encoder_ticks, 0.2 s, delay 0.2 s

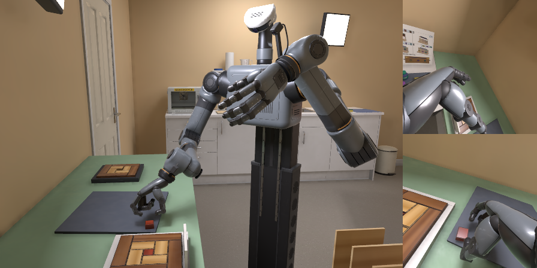R joints 8 27 -41 101 -13 -75 110, 553 -163 43, 27 27 -92, 61 -79 -5, 24, tips 17 18 108, 26 74 109, 6 44 75, -13 40 67. L joints 28 40 3 127 56 -86 100, 585 180 468, 25 -86 -44, -84 -42 35, 96, tips 17 13 122, 29 -106 123, 6 -107 125, -18 -107 121. Torso joints 799. Base. Camera 1163 552 524, -77 -61 -20, -62 78 0
2141,2353,1576,3192,1903,1195,3304,24,17,18,108,26,74,109,6,44,75,-13,40,67,2367,2507,2087,3495,2690,1067,3180,96,17,13,122,29,-106,123,6,-107,125,-18,-107,121,799,0,0,2048

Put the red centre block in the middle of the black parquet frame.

2160,2335,1563,3164,1901,1205,3300,24,17,18,108,26,75,109,6,44,75,-13,41,66,2367,2507,2087,3495,2690,1067,3180,96,17,13,122,29,-106,124,6,-107,125,-18,-107,121,799,0,0,2048
